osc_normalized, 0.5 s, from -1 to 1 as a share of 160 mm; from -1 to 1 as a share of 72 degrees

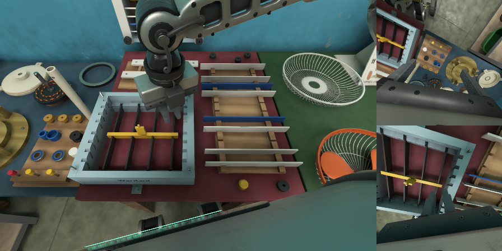R 350 -32 112, -2 0 -100, 23 -97 -1, 18. L 340 350 276, 0 0 -100, 0 100 0, 110. Base. Head -13 57. Camera 108 -16 440, 52 -12 -84, -23 -97 0

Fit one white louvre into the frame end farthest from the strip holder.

[-0.066, -0.415, 0.003, -0.002, -0.001, 0.287, 0.67, 0.000, 0.000, 0.000, 0.000, 0.000, 0.000, -1.00, 0.000, 0.000, 0.000, 0.000, 0.000]
